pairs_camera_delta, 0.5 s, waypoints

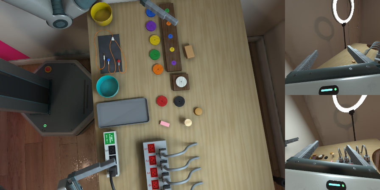R -73 261 629, 93 -35 12, 30 91 30, 121. L 142 -296 672, 81 58 -1, -58 81 -8, 128. Camera 955, 0 -14 -99

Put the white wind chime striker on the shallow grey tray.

R: position x=+45 y=-66 z=+18 rotation rx=-6.8 ry=-4.8 rz=-4.2 grip=-12
